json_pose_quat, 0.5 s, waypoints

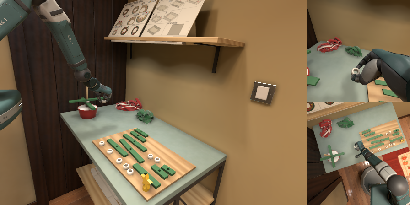R 492 347 200, -2 47 -88, 100 6 0, 11, tips 15 28 124, 15 64 125, 6 45 63. Base. Camera 413 -659 520, 35 88 -30, 93 -35 8
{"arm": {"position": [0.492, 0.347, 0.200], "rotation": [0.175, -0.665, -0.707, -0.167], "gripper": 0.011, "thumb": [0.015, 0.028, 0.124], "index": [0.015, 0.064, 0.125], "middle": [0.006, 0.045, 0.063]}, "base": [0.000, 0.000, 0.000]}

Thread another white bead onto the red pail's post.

{"arm": {"position": [0.456, 0.440, 0.285], "rotation": [0.190, -0.606, -0.757, -0.153], "gripper": 0.000, "thumb": [0.016, 0.038, 0.121], "index": [0.017, 0.054, 0.122], "middle": [0.006, 0.044, 0.063]}}
